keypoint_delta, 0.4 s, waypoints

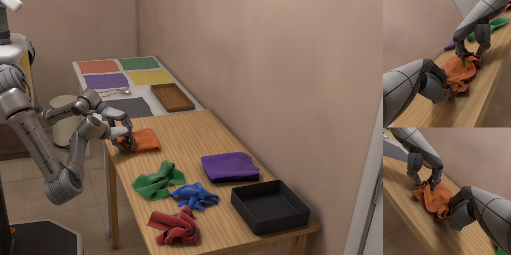R -256 947 1698, 25 94 21, 72 -33 62, 3, tips 18 44 133, 24 63 135, 6 65 136, -11 59 131. L -280 946 1813, 32 94 -7, -92 33 22, 4, tips 18 -44 132, 25 -63 134, 7 -66 135, -12 -61 132. Base. Camera 1747, 2 44 90, 100 -4 0

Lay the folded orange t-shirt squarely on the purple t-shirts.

R503491500504499503497502498t501514495i499489496m500494498r500500500 L503493500504498500496501502t500488496i499509497m500506498r500500500 B500500500
